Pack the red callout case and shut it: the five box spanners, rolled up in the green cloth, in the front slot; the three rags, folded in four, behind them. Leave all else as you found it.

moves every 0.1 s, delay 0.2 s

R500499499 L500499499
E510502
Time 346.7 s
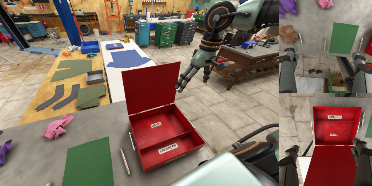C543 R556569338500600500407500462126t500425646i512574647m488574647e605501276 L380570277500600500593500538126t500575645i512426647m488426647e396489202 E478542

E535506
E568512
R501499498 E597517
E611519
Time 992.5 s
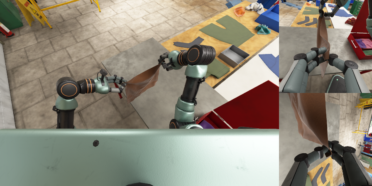C564 R530613352462574555458433562000t500499642i512503645m488503644e546624263 L478614318577551538547495412000t500504642i512495645m488496644e420627231 E500563

R500510502 L499510502502499503500
R500510502 L499510501502500503500
R499510502 L499511501501500502500
R499510503501500500500 L499511502501499502500
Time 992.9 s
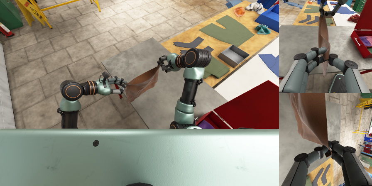C564 R530618354462574555458433561000t500499642i512503645m488503644e547625261 L478618319575552540547499412000t500504642i512495645m488496644e423628228 E500563

R498510505 L498510504501498502500
R497510506 L496510506
R495510507501499501500 L495510508500498500500
R494510509 L494510509500498500500
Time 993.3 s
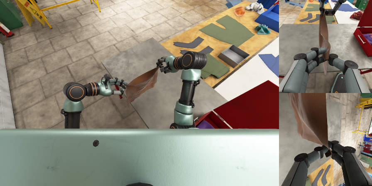C563 R529623356462574555458433561000t500499642i512503645m488503644e546626260 L476623322573554542549500413000t500504642i512495645m488496644e424628227 E500563

R494511510500499502500 L494511510500498501500
R494510510501499502500 L493511510500498501500
R495511510501499502500 L493512510
R494512510500499502500 L493512510500498500500
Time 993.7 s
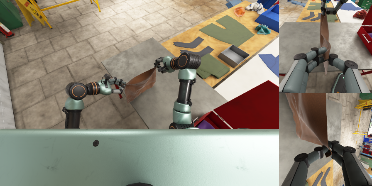C564 R526628361459573555459431560000t500499642i512503645m488503644e546625260 L474628326572554543551500414000t500504642i512495645m488496644e422627228 E500563

R493513511500498502500 L493513510
R492513511501497501500 L493514510500498501500
R493513511501497501500 L492514511500498501500
R492514511501498502500 L492514511500498501500
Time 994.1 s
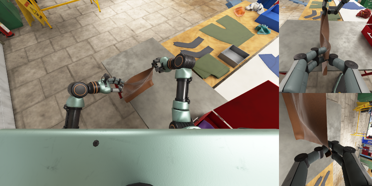C564 R523634366456572554458430558000t500499642i512503645m488503644e546625262 L471635331571555545553500415000t500504642i512495645m488496644e420627230 E500563

R492515511501498502500 L491515512499498501500
R492515512500497502500 L491515511499498501500
R492515512500497501500 L491515511500498500500
R492515511501498501500 L492515512500498500500
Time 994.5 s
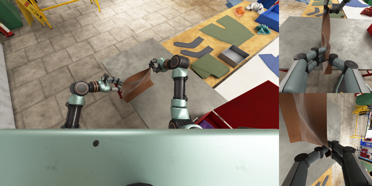C564 R519641372452570553458429556000t500499642i512503645m488503644e546624265 L467642337569556546556500417000t500504642i512495645m488496644e418627233 E500563

R491514511501498501500 L491515512500499501500
R492514511499498500500 L492514511
R492514512499498500500 L492514511
R492514512 L491515511
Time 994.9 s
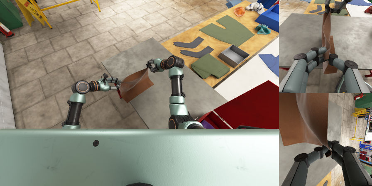C564 R515647377450570551457429555000t500499642i512503645m488503644e545622269 L463649343568556547557500418000t500504642i512495645m488496644e417627236 E500563

R492515511501499500500 L491515512500500501500
R491515511501499499500 L492514511
R491514511501499499500 L492514511
R492513511501499499500 L492514511499499501500
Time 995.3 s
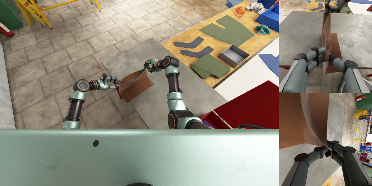C564 R511654383449570551455429554000t500499642i512503645m488503644e544620274 L459655348568557547557500418000t500504642i512495645m488496644e416627241 E500563

R492513511502500498500 L492513511
R492513510 L492513511
R492513510502500499500 L492514511
R493513510502500499500 L492514511
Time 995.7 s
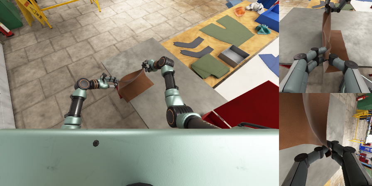C564 R507661388451570552454429553000t500499642i512503645m488503644e543617278 L455662353567558547557500418000t500504642i512495645m488496644e416626246 E500563

R493512511501499499500 L492513511
R493512511501498500500 L492512510
R493511509 L493511509
R495510507500498500500 L495510508
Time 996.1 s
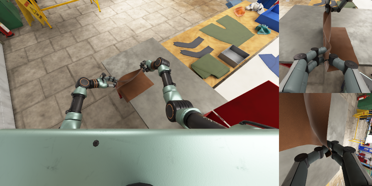C564 R504667393451570552452428550000t500499642i512503645m488503644e542612285 L452668358567558547557500418000t500504642i512495645m488496644e416625252 E500563

R496506505 L497507505
R498503503 L498504503
R500501500 L499501501
hold
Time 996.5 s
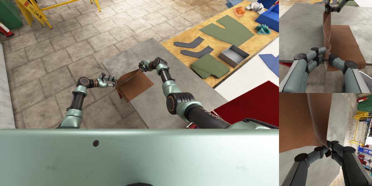C564 R502671396450570551451428550000t500499642i512503645m488503644e543608290 L450672361567558547557500418000t500504642i512495645m488496644e417625255 E500563

hold
hold
hold
R501500498 L501501498502502501500
R502502498 L502503497503503502500
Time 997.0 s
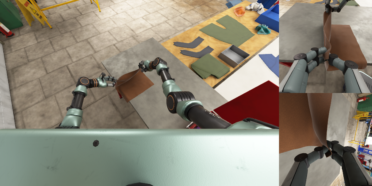C564 R502671396450570551451428550000t500499642i512503645m488503644e543607290 L450672362567558547557500418000t500504642i512495645m488496644e417624256 E500563

R503504496501500501500 L503504496505504503500
R504505495 L504505495506505503500
R505506494 L504505493507505504500
R505505494 L505505493507505504500
